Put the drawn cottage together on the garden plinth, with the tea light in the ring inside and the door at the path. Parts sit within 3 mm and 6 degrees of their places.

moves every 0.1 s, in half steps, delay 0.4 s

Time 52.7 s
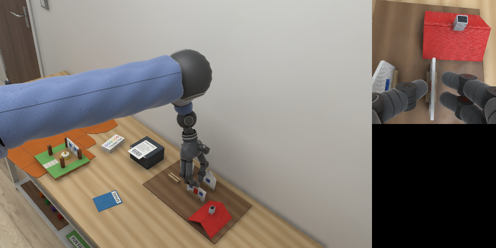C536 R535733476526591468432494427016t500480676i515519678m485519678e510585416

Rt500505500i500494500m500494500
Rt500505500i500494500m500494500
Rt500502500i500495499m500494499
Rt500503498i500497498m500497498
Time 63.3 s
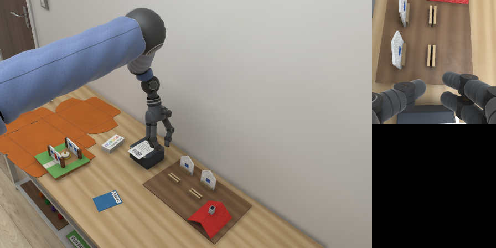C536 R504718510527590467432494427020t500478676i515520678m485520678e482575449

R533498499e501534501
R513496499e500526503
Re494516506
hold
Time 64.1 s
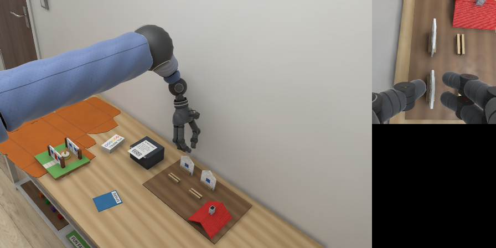C536 R526718511528590467432494427020t500478676i515520678m485520678e486582446

R499550499t500501500m500498500
R497542497t500504499i500497499m500496499
R496534499501500499500t500504501i500495500m500495500
R496518499
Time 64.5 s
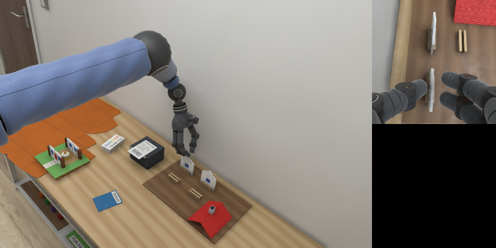C536 R525725511528590466432494427017t500480676i515519678m485519678e485586447

R497504497t500503501i500496501m500496501
Rt500505500i500495500m500495500
Rt500505500i500495500m500495500
Rt500505500i500494500m500494500
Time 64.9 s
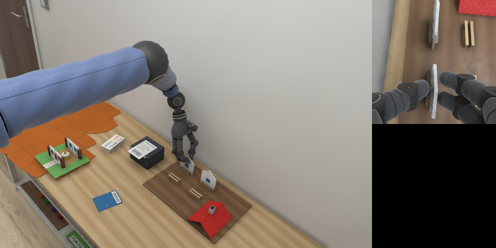C536 R525735511529590466432494427010t500483676i515516678m485515678e483594449

Rt500501499i500499499m500499499
R496496499t500504498i500497498m500497498
R496496499t500507496i500495497m500495497
Rt500509496m500494497
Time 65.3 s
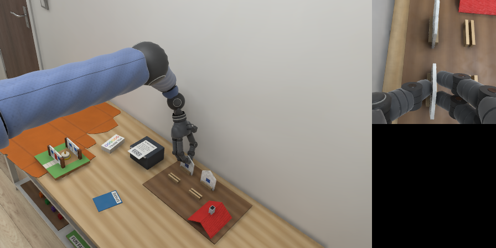C536 R525735511529590467432495427002t500486677i515511679m485511679e483595449

hold
Rm500494498
Ri500494498
R497482500
R496458499
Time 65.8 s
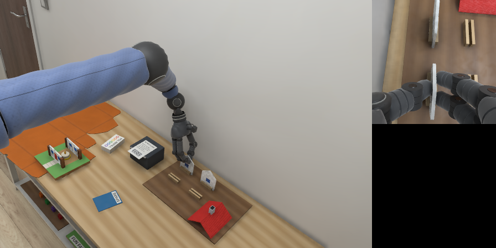C536 R525735511529590467432495427001t500487676i515511678m485511678e483595449

R487426499500494500500
R473400499500486500500
R449392500500478500500
R421400503500474500500
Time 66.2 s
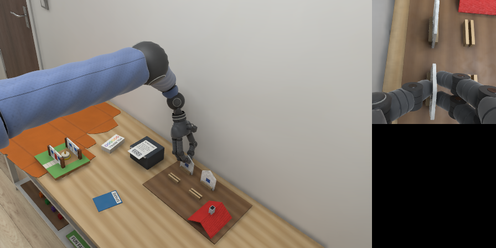C536 R525734511529590467432495427001t500487676i515511678m485511678e483594449

R397418507500470500500
R384436508500466500500
R376454508499464501500
R370466508499462501500e470464518
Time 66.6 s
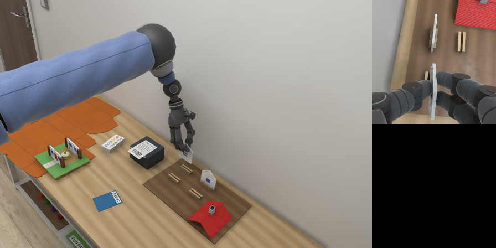C536 R520716511532590470440495420001t500487676i515511678m485510678e487578444

R368478507499460501500e466470523
R367484508500458500500e463476525
R368490507501458501500e462480527
R368494507500456503500e460484528
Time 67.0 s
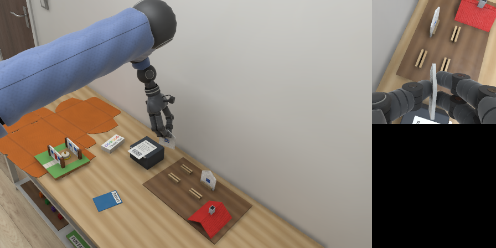C536 R494701513539590481464496407001t500487676i515511678m485510678e484561443

R368500507500456503500e456490532
R368504507501456501500e453498535
R367506508501456501500e449498537
R370510508500456503500e449504537
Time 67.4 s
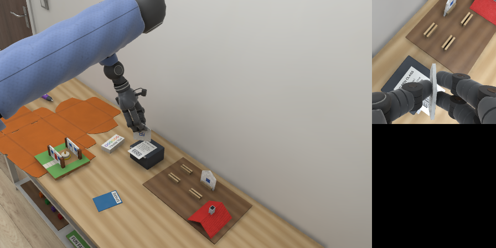C536 R467699515543590494494497400001t500487676i515511678m485510678e476554448

R371512507500458503500e445506538
R371514507501460501500e441508540
R371516507501460501500e441516540
R371520507500462503500e438520539
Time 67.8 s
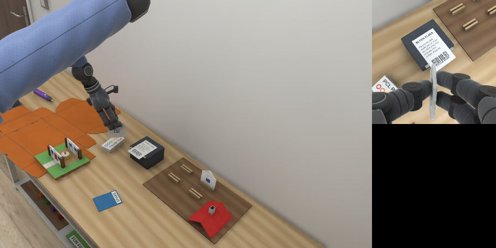C536 R439700517542590509527497404001t500487676i515511678m485510678e464553456

R373524508500466503500e431522541
R374526510501470501500
R384526508501474501500
R401526506500478500500
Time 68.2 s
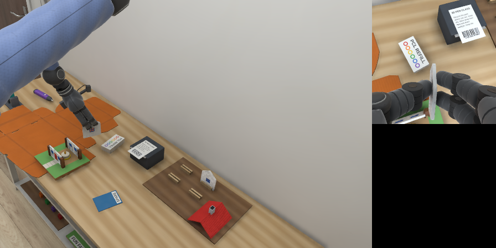C536 R415704519538590520551497414001t500487676i515511678m485510678e454553462

R426522506500484500500
R452516503
R475508500501496501500
R490502499
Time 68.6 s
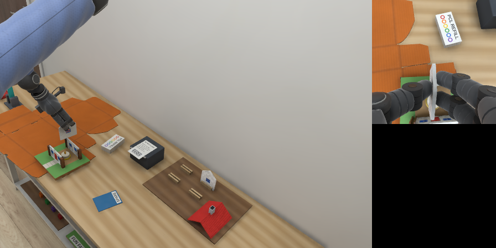C536 R387710521532591528571497429001t500487676i515511678m485510678e435559472

hold
hold
hold
hold
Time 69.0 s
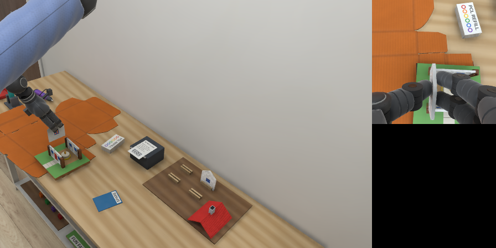C536 R378714522530591530574497433001t500487676i515511678m485510678e430562475

R500500500499502499500
R503502500497504497500
R503502500
R500502500
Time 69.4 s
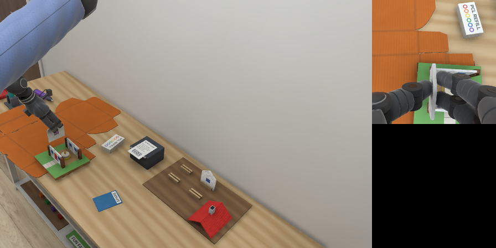C536 R378714522529591530575498434001t500487676i515511678m485510678e431562475

R499502499
R496502499
R496504499
R496506499
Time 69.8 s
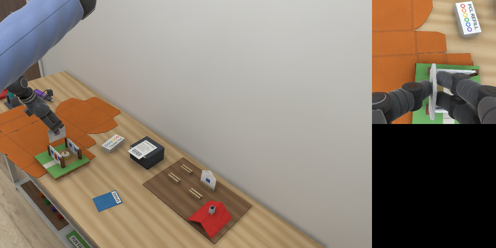C536 R379715522531591528574496432001t500487676i515511678m485510678e430563475

R499508499
R499508499
R497510497e497510503
R496508499e494508503
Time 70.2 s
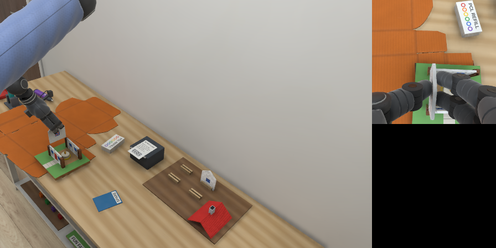C536 R378716522531591528574496432001t500487676i515511678m485510678e429564475

R496504499
hold
hold
hold
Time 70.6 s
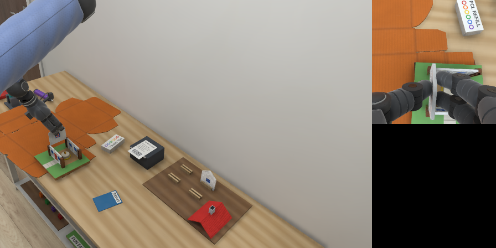C536 R379718522531591528574496432001t500487676i515510678m485511678e429565476

R499480499
R499464499
R499468499
hold
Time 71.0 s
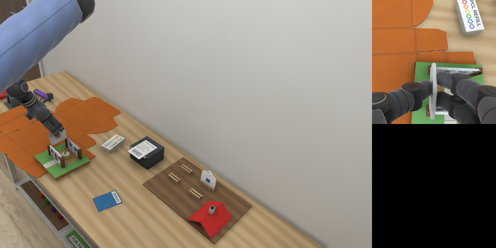C536 R378719522531591529574496432000t500488676i515510678m485511678e428566476

hold
hold
hold
Rt500507498m500493497
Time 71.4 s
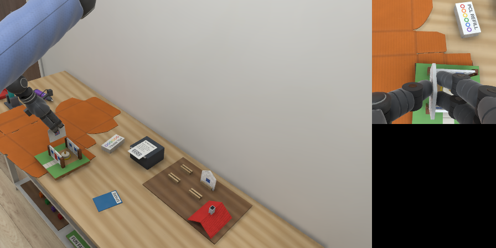C536 R379714522531591529574496432001t500488676i515511678m485511678e429562475

hold
R497498500
hold
hold
hold
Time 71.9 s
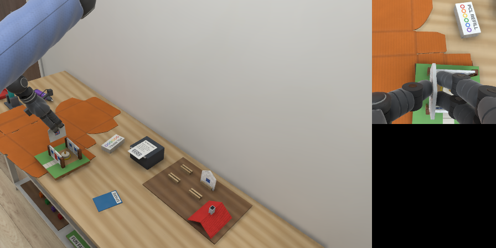C536 R379714522531591528574496432001t500488676i515511678m485511678e430562475

R499498499499500501500
R499500499497498506500
R499500499497496506500
R499502496
R497502497
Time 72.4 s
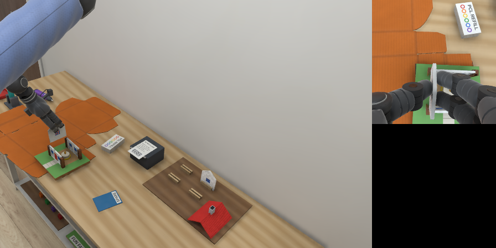C536 R379714522531591528574496432001t500488677i515511678m485511678e429562475

R496502499
R496504499
R497506497
R499508499
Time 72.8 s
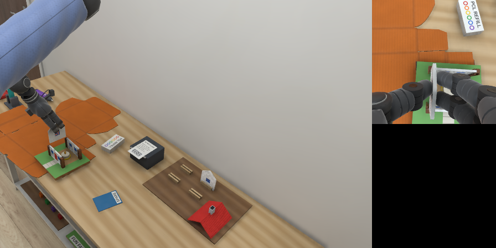C536 R379715522528592527575497434001t500488677i515511678m485511678e433563474

R499508499
R496508499
R496508499
R496506499
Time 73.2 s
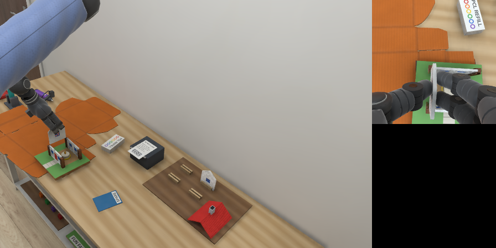C536 R379716522528592527575497434001t500488677i515511678m485511678e432564474

hold
R499498499
R499498499
hold
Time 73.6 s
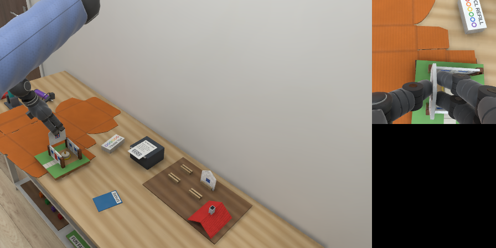C536 R379719522528592527575497434001t500488677i515511678m485511678e432566475

R496506499
R496522499e520548503
R499536499e524568504
R500542497
R497540500
